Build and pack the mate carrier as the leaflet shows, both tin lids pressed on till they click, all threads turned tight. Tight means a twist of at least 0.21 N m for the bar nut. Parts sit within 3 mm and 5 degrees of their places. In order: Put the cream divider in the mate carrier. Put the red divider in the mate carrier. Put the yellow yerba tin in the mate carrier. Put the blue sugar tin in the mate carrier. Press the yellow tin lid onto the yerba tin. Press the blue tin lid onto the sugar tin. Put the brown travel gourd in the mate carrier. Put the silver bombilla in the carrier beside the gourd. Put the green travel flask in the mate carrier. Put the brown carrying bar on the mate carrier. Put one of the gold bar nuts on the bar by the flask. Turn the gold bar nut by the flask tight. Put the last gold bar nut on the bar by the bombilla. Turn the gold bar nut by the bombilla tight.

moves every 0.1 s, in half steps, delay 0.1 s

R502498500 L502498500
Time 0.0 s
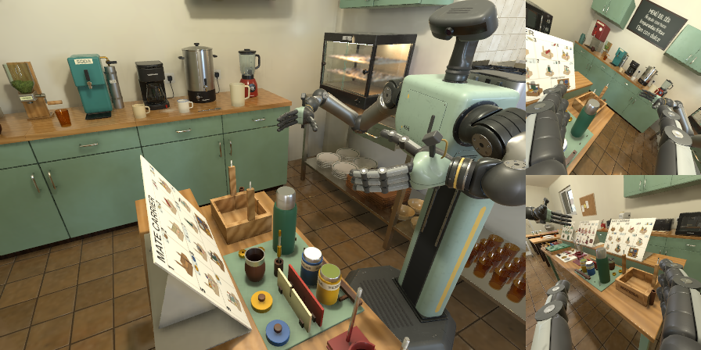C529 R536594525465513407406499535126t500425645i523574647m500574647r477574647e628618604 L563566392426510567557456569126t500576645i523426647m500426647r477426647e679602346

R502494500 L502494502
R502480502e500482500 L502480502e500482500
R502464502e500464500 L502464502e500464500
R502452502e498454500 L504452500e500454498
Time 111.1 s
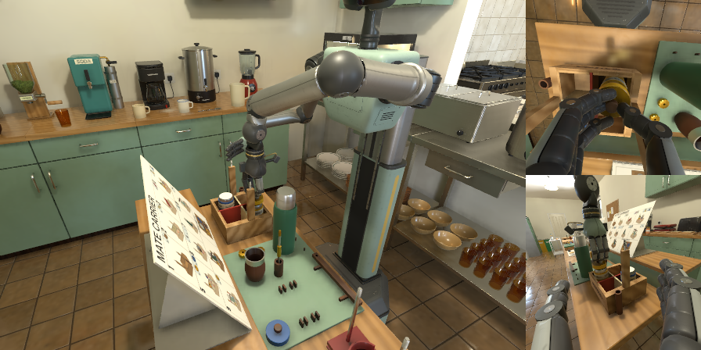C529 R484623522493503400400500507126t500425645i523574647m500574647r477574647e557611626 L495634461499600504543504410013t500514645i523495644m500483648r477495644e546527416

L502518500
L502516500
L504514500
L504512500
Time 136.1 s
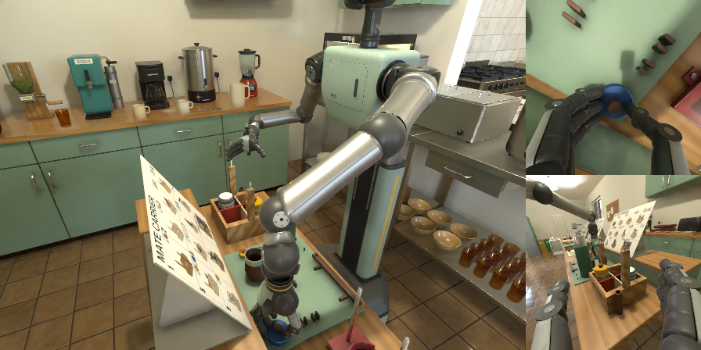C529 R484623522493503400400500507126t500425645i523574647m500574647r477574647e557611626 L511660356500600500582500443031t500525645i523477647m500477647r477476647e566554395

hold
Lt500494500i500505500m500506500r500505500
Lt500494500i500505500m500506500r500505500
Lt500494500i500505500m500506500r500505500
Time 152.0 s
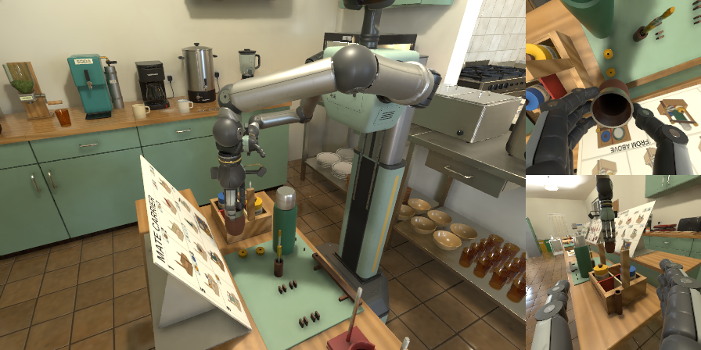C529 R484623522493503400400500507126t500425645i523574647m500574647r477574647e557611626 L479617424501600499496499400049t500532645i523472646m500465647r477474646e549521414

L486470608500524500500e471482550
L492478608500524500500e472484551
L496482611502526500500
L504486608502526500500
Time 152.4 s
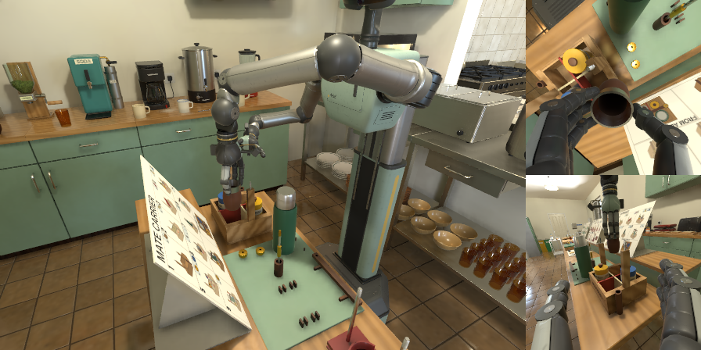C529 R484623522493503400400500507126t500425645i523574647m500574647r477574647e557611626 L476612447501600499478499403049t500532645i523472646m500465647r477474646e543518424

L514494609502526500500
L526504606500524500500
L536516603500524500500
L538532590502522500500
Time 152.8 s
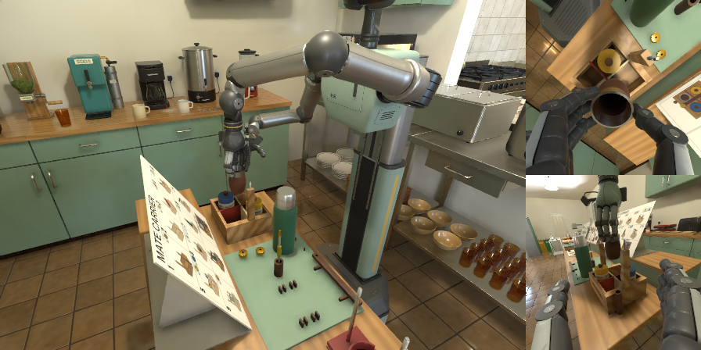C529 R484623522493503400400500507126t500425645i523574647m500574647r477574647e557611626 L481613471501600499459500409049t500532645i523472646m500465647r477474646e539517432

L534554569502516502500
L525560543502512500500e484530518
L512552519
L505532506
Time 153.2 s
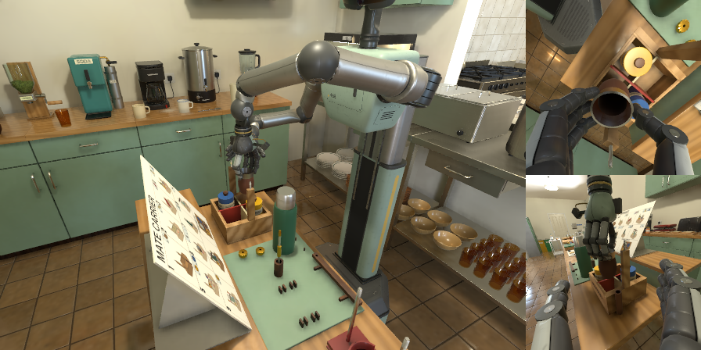C529 R484623522493503400400500507126t500425645i523574647m500574647r477574647e557611626 L486625481502600500451500413049t500532645i523472646m500465647r477474646e536523436

L504514502
L504500500500500502500
hold
hold
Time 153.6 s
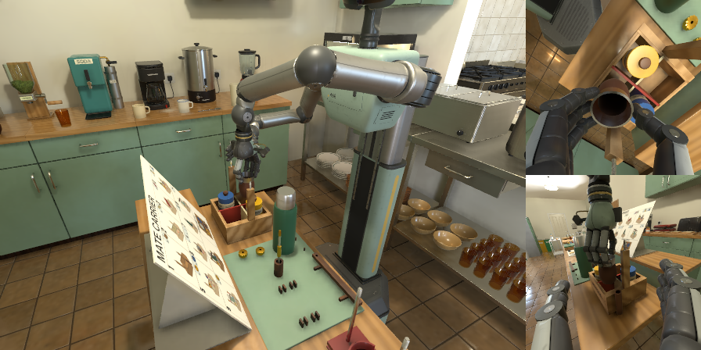C529 R484623522493503400400500507126t500425645i523574647m500574647r477574647e557611626 L486627482501600500451500413049t500532645i523472646m500465647r477474646e536524436

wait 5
L504498498
hold
L504498498
hold
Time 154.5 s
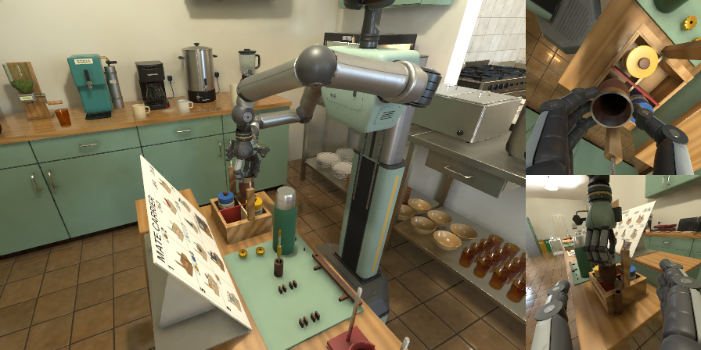C529 R484623522493503400400500507126t500425645i523574647m500574647r477574647e557611626 L486627481501600500451500413049t500532645i523472646m500465647r477474646e536524435

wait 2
L498506498502498500500
L495516494506498497500
L497518494
L500514498
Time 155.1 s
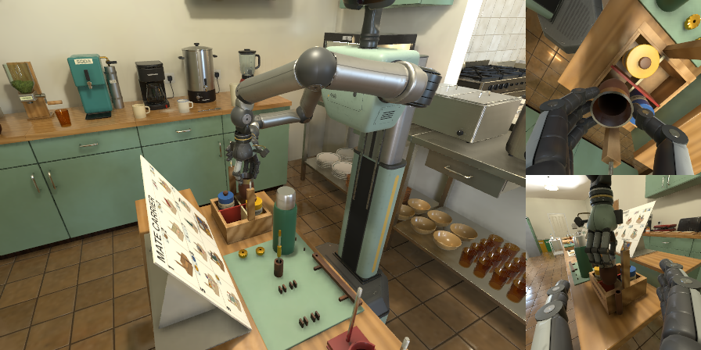C529 R484623522493503400400500507126t500425645i523574647m500574647r477574647e557611626 L485629481502600502452503412049t500532645i523472646m500465647r477474646e536527435

L504514500
L504518500
L502528500
L502536500
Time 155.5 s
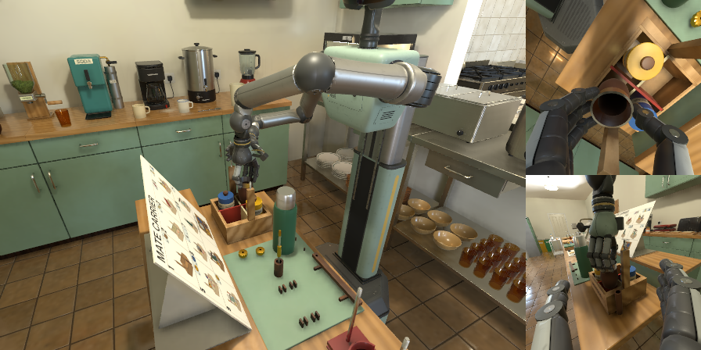C529 R484623522493503400400500507126t500425645i523574647m500574647r477574647e557611626 L485633481502600502452503412049t500532645i523472646m500465647r477474646e535530436

L502542498
L502542498500498502500
L504538500
L504532500
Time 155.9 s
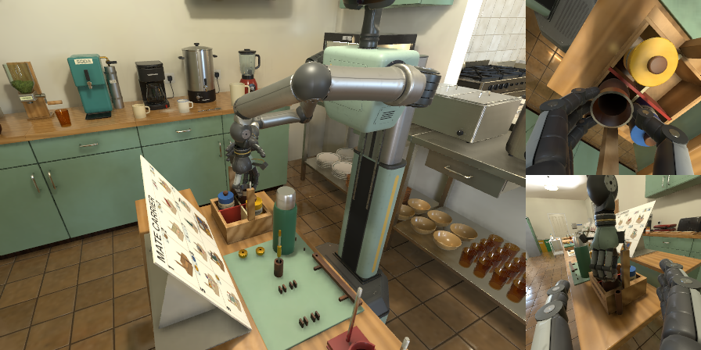C529 R484623522493503400400500507126t500425645i523574647m500574647r477574647e557611626 L485643481502600502453503412049t500532645i523472646m500465647r477474646e534536436

L502522500
L502512500
hold
hold
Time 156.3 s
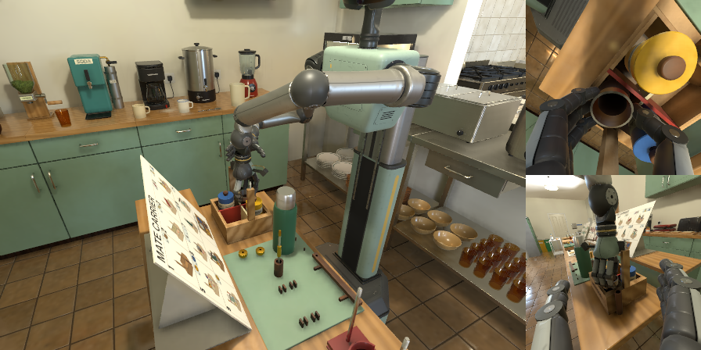C529 R484623522493503400400500507126t500425645i523574647m500574647r477574647e557611626 L485647481502600502453503412049t500532645i523472646m500465647r477474646e533539437

hold
Lt500493499i500503500m500508499r500501500
Lt500501500i500501500m500501500r500501500
Li500499500m500499500r500499500
Lt500501500r500499500
Li500499500m500499500r500498500
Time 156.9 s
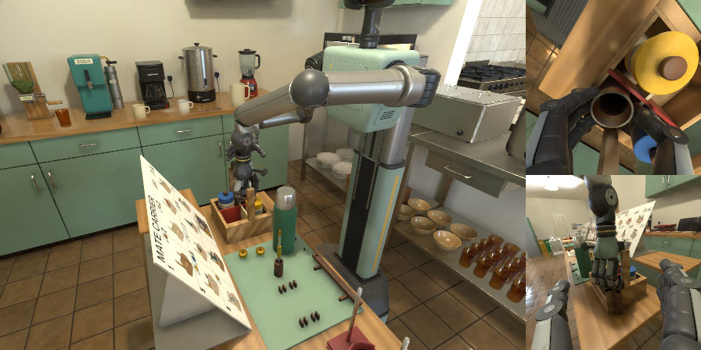C529 R484623522493503400400500507126t500425645i523574647m500574647r477574647e557611626 L485647481502600502453503412052t500534645i523471646m500464647r477473646e533539437

Lt500501500i500499500m500499500r500498500
Lt500505500i500494500m500495500r500494500
Lt500510500i500489500m500493500r500487500
Lt500511500i500491500m500495499r500490500
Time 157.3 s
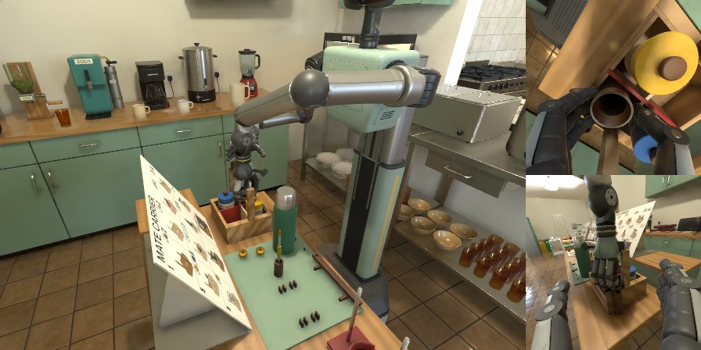C529 R484623522493503400400500507126t500425645i523574647m500574647r477574647e557611626 L485647481502600502453503412060t500537645i523465646m500459647r477466646e533539437

Lt500510500m500498499
Lt500507500m500501500
Lm500502500r500499501
Lt500503500m500503500
Lt500502500m500502500
hold
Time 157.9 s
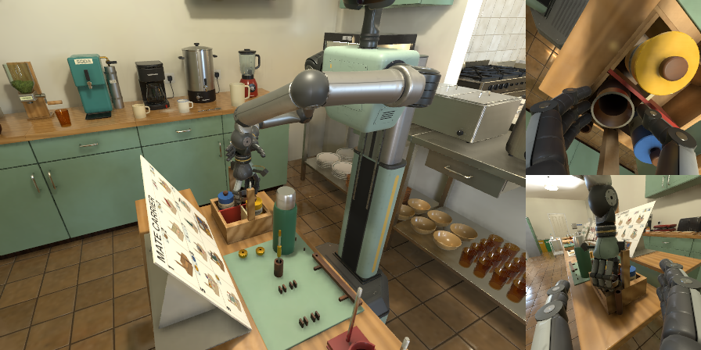C529 R484623522493503400400500507126t500425645i523574647m500574647r477574647e557611626 L485647481502600502453503412067t500544645i523460646m500459647r477460647e533539437

Lt500501501
hold
L504490498t500500501
L504474500
L502448500t500499500
L504424502t500498500e506448499
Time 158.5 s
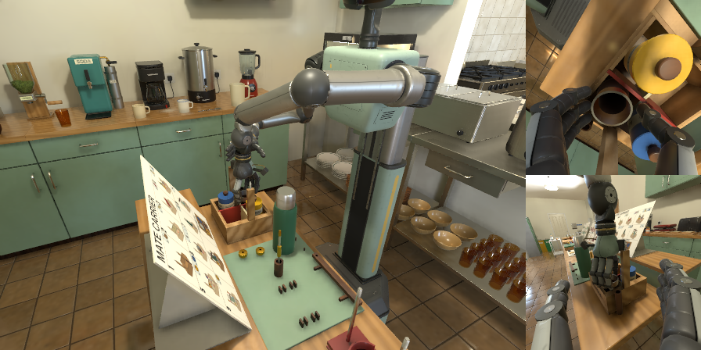C529 R484623522493503400400500507126t500425645i523574647m500574647r477574647e557611626 L485645481502600502453503412067t500544645i523460646m500460647r477460647e534537436

L504406500
L506398497
L507394489502498500500
L512400479502494502500
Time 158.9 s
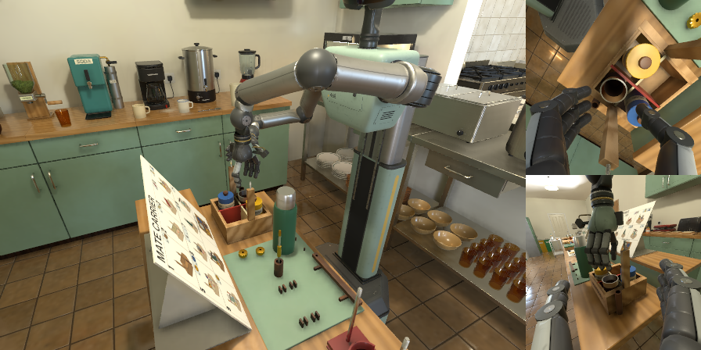C529 R484623522493503400400500507126t500425645i523574647m500574647r477574647e557611626 L485623480501600502453503412065t500543645i523460646m500460647r477460647e538521433

L518408462503488506500
L526420441505482508500
L533440422507478511500e565470416
L538456411506476513500
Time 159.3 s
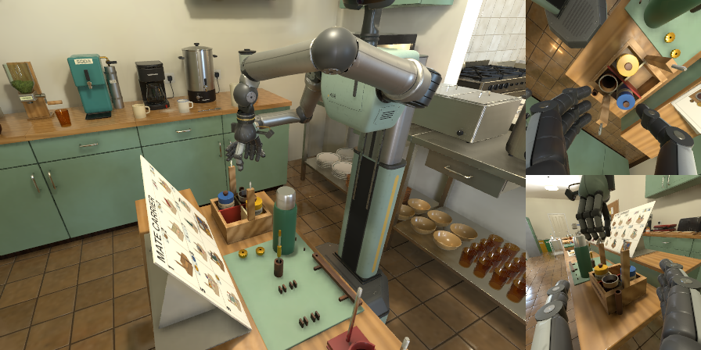C529 R484623522493503400400500507126t500425645i523574647m500574647r477574647e557611626 L489605471496600505462503407065t500543645i523460646m500460647r477460647e549513418

L539468403506474513500
L540480405506474513500
L541488403504474514500
L541492403504476514500e593510431
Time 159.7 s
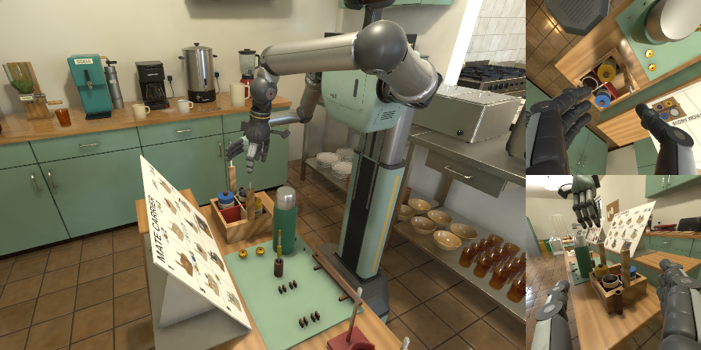C529 R484623522493503400400500507126t500425645i523574647m500574647r477574647e557611626 L497599450484598507481504402065t500543645i523460646m500460647r477460647e568513399

L541494401504474514500
L541496403502474514500
L541504403502474514500
L539510401502474516500
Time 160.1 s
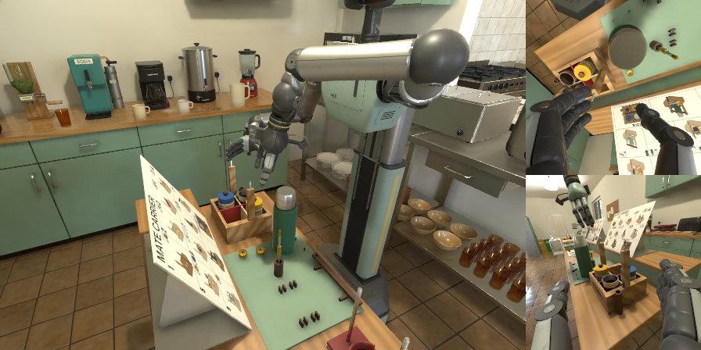C529 R484623522493503400400500507126t500425645i523574647m500574647r477574647e557611626 L504598431474596506497505400065t500542645i523460646m500460647r477460647e584516389

L540522405502474516500e597536467
L540534409500474516500
L532548426499478512500
L522566447499484508500
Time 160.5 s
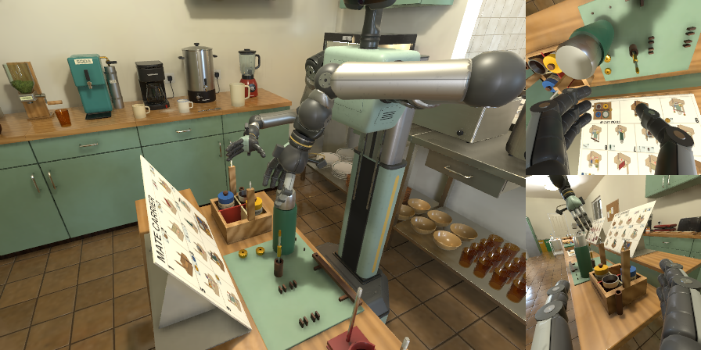C529 R484623522493503400400500507126t500425645i523574647m500574647r477574647e557611626 L513604408461592500518507402065t500542645i523460646m500460647r477460647e609527380

L511566469499490506500
L507552487
L504530498
L502512502
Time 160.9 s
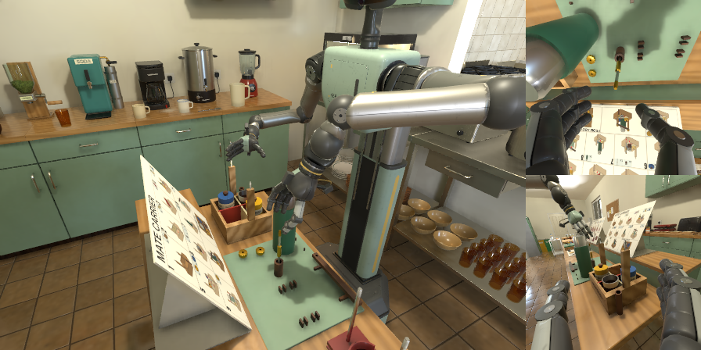C529 R484623522493503400400500507126t500425645i523574647m500574647r477574647e557611626 L515617402458591497523508403065t500542645i523460646m500460647r477460647e612533379

hold
L502498502
hold
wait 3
L500498504
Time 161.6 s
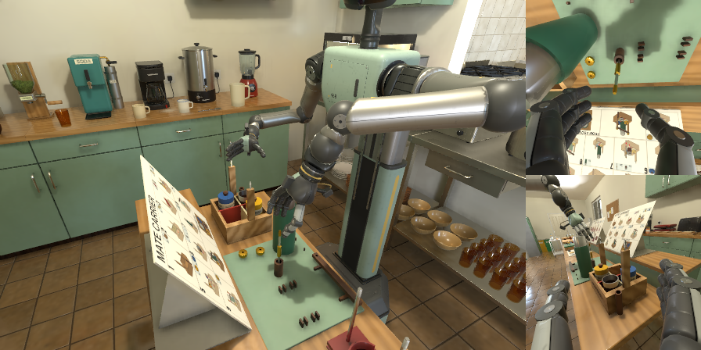C529 R484623522493503400400500507126t500425645i523574647m500574647r477574647e557611626 L515618402458591497523507403065t500542645i523460646m500460647r477460647e612533379

hold
hold
hold
L502516502t500497499i500503500m500503500r500503500
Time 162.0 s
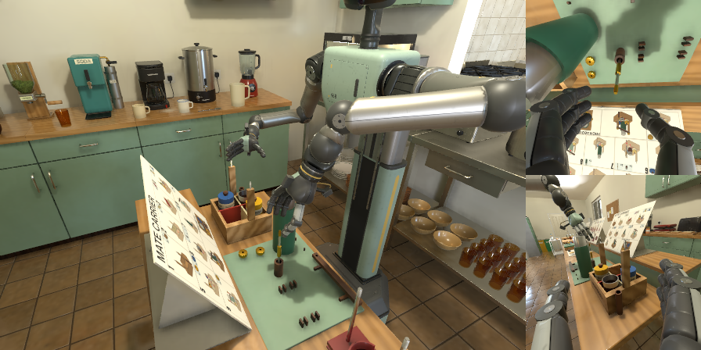C529 R484623522493503400400500507126t500425645i523574647m500574647r477574647e557611626 L514618403458591497523507403065t500542645i523460646m500460647r477460647e612533379

L500534500t500493499i500507500m500507500r500507500
L500546500t500490500i500510500m500510500r500510500
L498552500t500489500i500511500m500511500r500511500e484514500
L500550500t500488500i500512500m500512500r500512500e486512500
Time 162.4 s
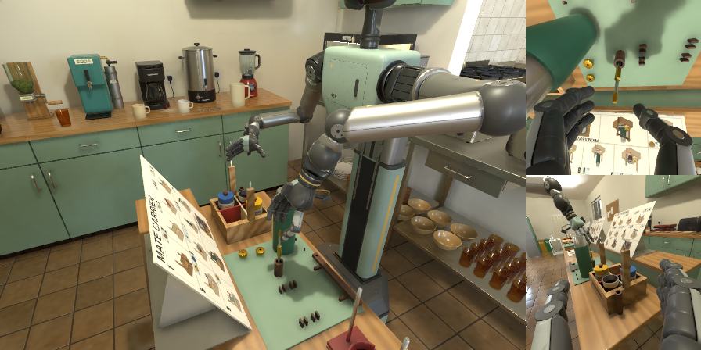C529 R484623522493503400400500507126t500425645i523574647m500574647r477574647e557611626 L514626403458591497523507403050t500536645i523468646m500467647r477467647e610536379

L500544502t500489500i500510500m500506500r500506500
L502540502t500495500i500505500m500505500r500506500
L502540502t500495500i500503500m500504500
L502536500t500495498i500502499m500504499r500504499
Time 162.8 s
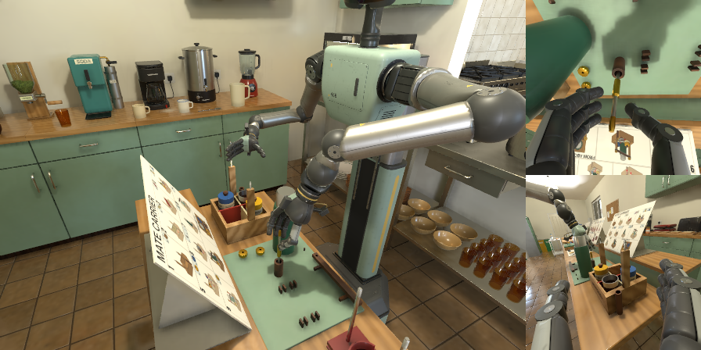C529 R484623522493503400400500507126t500425645i523574647m500574647r477574647e557610626 L514635403458591497523507403031t500525645i523478646m500476647r477477647e607540379

L502532500t500499500i500501500m500501500r500502500
L502518502t500497500i500501500m500501500r500502500
Lt500494498i500503499m500503499r500504499
Lt500500501i500500501m500501500r500499500
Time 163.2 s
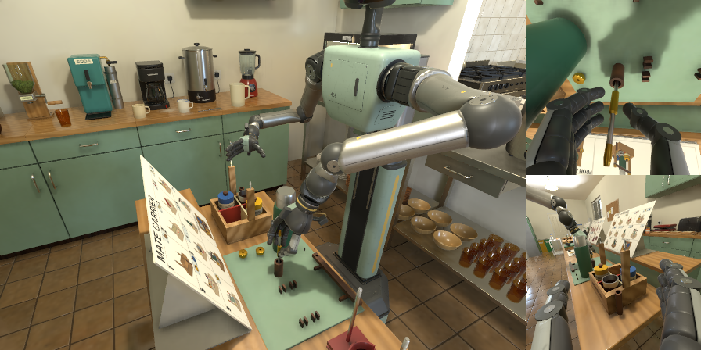C529 R484623522493503400400500507126t500425645i523574647m500574647r477574647e557610626 L514641403458591497523508403026t500522645i523479646m500479646r477480647e607542379

Lr500499500
Lt500503501
Lr500499500
hold
Li500500499
Lt500498500i500503499m500501500r500502500
Lt500495500i500506500m500505500r500505500
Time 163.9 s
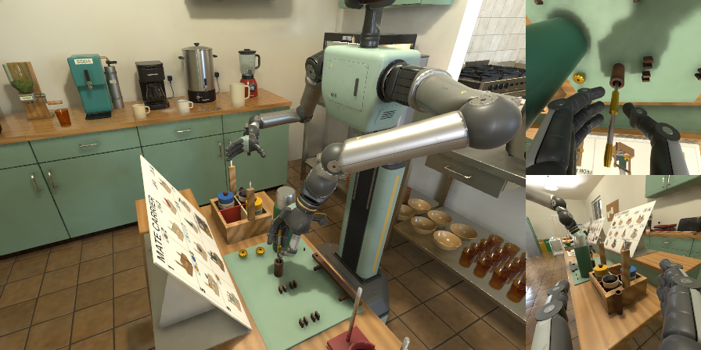C529 R484623522493503400400500507126t500425645i523574647m500574647r477574647e557610626 L514641403458591497523508403025t500523645i523480646m500480646r477479646e607542379

Li500505500
Lt500495500i500505500m500505500r500505500
Lt500495500i500505500m500505500r500505500
Lt500495500i500505500m500505500r500505500
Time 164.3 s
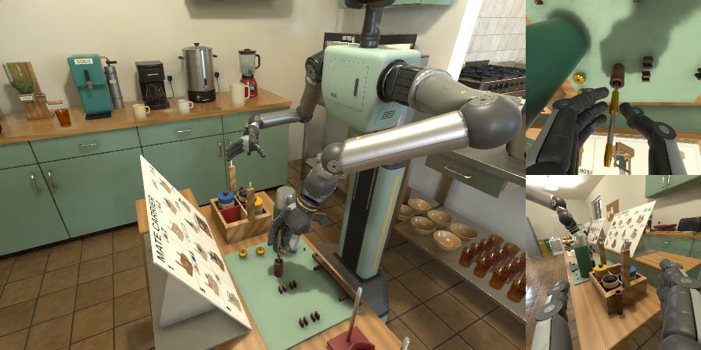C529 R484623522493503400400500507126t500425645i523574647m500574647r477574647e557610626 L514641403458591497523508403014t500517645i523486647m500485646r477485647e607542379

Lt500495500i500505500m500505500r500505500
Lt500495500i500505500m500505500r500505500
Lt500501500i500505500m500500499r500505500
Li500505500r500505500
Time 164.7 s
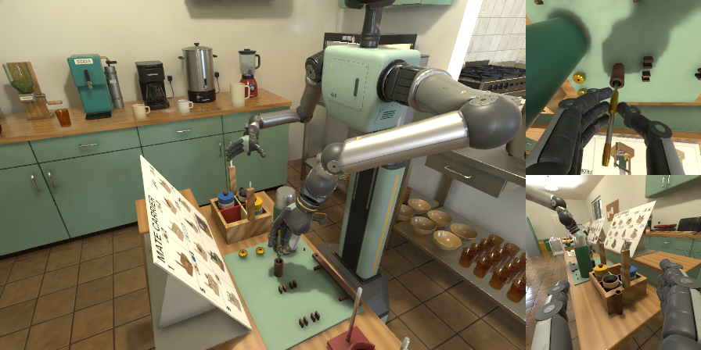C529 R484623522493503400400500507126t500425645i523574647m500574647r477574647e557610626 L514641403458591497523508403009t500514646i523492647m500487647r477491647e607542379

Lt500498499i500501500m500502499r500501500
Lt500493498i500501499m500504499r500501499
Lt500490496i500502498m500506499r500502498
Lt500489496i500503498m500507498r500503498
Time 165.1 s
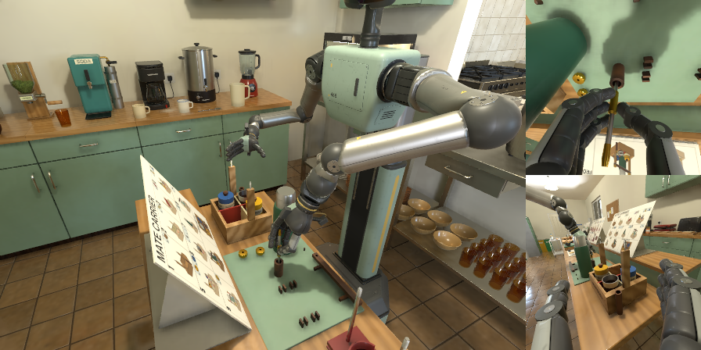C529 R484623522493503400400500507126t500425645i523574647m500574647r477574647e557610626 L514641403458591497523508403008t500512645i523494646m500487647r477494646e607542379

Lm500509498
Lt500493498m500510497
Lm500511496
Lt500494497i500501500
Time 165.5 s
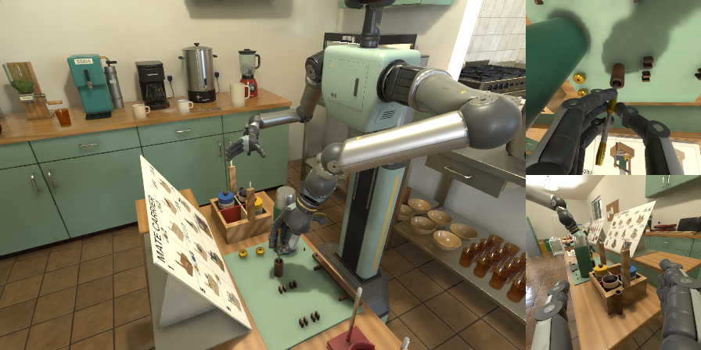C529 R484623522493503400400500507126t500425645i523574647m500574647r477574647e557610626 L514641403458591497523508403007t500511644i523496645m500486648r477496645e607542379

Lt500493497r500501500
L502496500
L502482500
L502464502
L502452502
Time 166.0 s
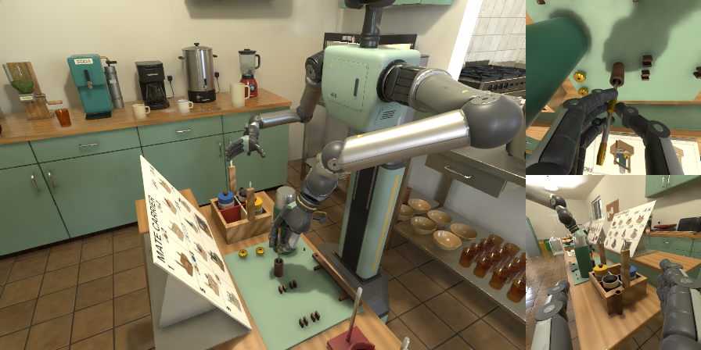C529 R484623522493503400400500507126t500425645i523574647m500574647r477574647e557610626 L514638403458591497523508403007t500510644i523497645m500486648r477497645e608540379

L502446502e504472502
L502444502e506472501
L500440500
L500424500
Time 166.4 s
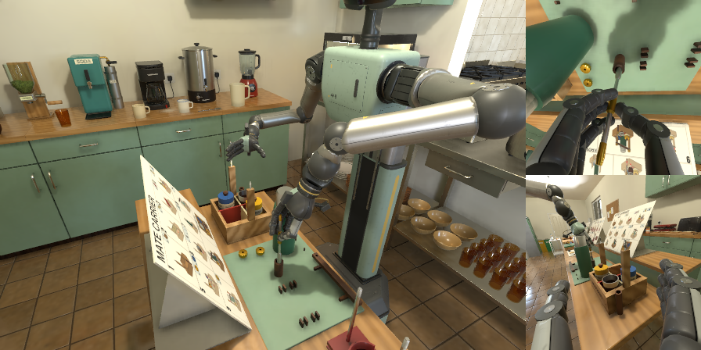C529 R484623522493503400400500507126t500425645i523574647m500574647r477574647e557611626 L514626403458590497523508403007t500510644i523497645m500486648r477497645e610535379

L502410502
L500396504
L501392510500502498500
L495394523500504498500e489452509
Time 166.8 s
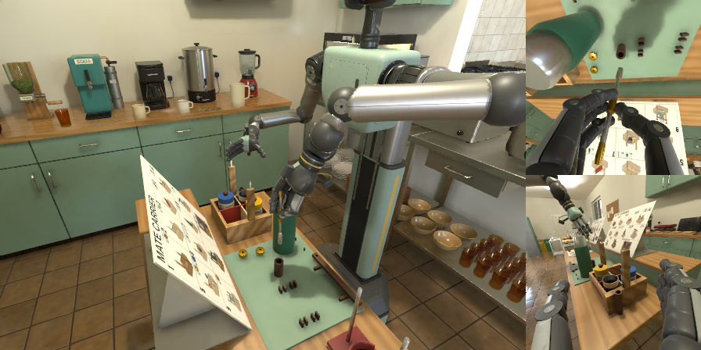C529 R484623522493503400400500507126t500425645i523574647m500574647r477574647e557611626 L514605403458591497523507403007t500510644i523497645m500486648r477497645e613529380

L486400540500508500500m500512496e477448513
L479418563500512500500e461452514
L473440582500514498500e443456516
L466456594500514500500e432458522
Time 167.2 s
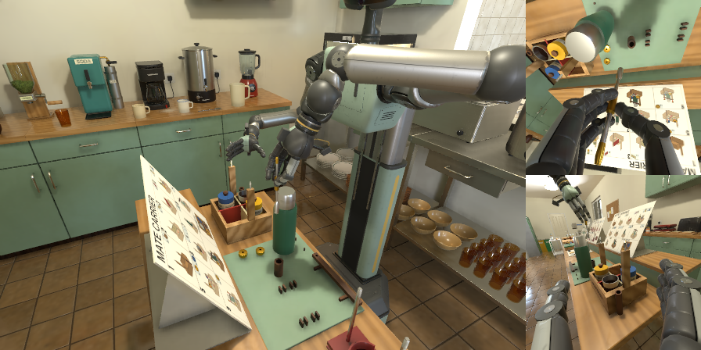C529 R484623522493503400400500507126t500425645i523574647m500574647r477574647e557611626 L511588413458591500516508402007t500510644i523497645m500486648r477497645e609521382

L465470599500516500500e430462526
L465480603500516500500e425466531
L467486600500516500500e425472533
L465490605502518500500e422476537
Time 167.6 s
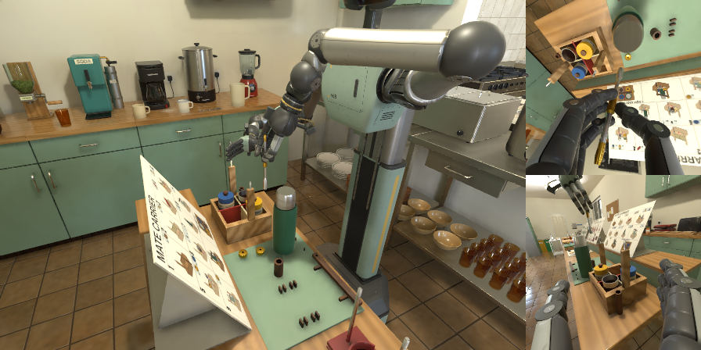C529 R484623522493503400400500507126t500425645i523574647m500574647r477574647e557611626 L501582438458591505503507400007t500510644i523497645m500486648r477497645e590511389

L465496601502516500500e424480541
L465496601500516500500e425482545
L467496600500516502500e425488549
L465500603500516502500e425490553
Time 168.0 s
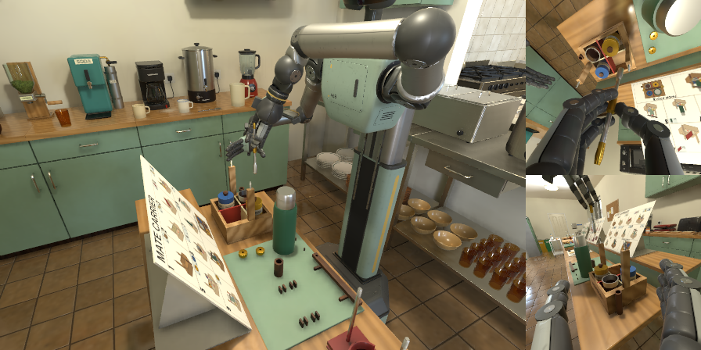C529 R484623522493503400400500507126t500425645i523574647m500574647r477574647e557611626 L493582460460591510491507401007t500510644i523497645m500486648r477497645e573506399

L465506601502516500500t500494498m500513495e428494558
L465514603502518500500e429500562
L469522596500516502500e432508560
L472538588500514502500e436518557
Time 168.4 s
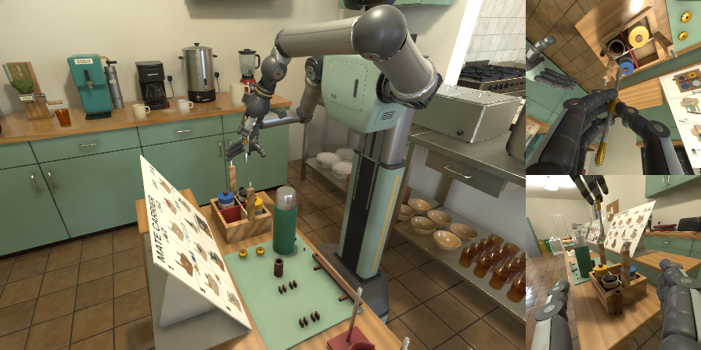C529 R484623522493503400400500507126t500425645i523574647m500574647r477574647e557611626 L485585481461591515479507402007t500511645i523497645m500486648r477497645e558506412

L475558579502514500500e440532553
L480580555502510500500e448548538
L489594531500506502500e458556523
L497600512e469560510
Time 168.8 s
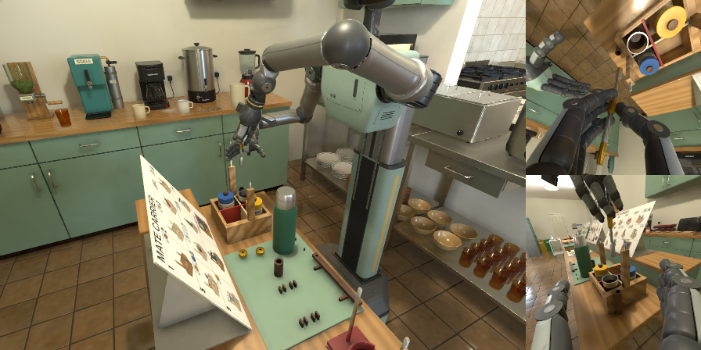C529 R484623522493503400400500507126t500425645i523574647m500574647r477574647e557611626 L480602495463591518472508404007t500511645i523497645m500487648r477497645e546515421

L502590502e480556500
L504568498e486542502
L504546498
L502520498
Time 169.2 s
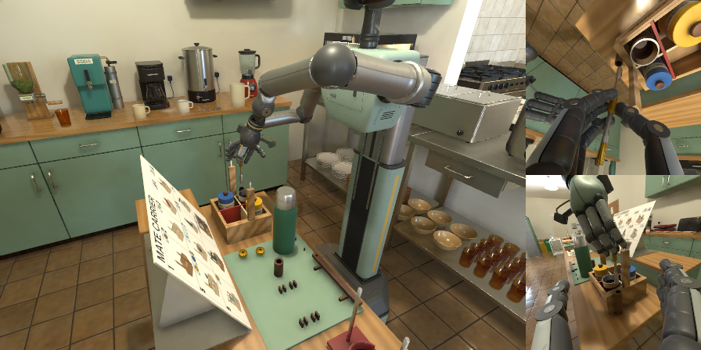C529 R484623522493503400400500507126t500425645i523574647m500574647r477574647e557611626 L480617495462591518472508404007t500511645i523497645m500487648r477497645e543524422

hold
hold
hold
hold
hold
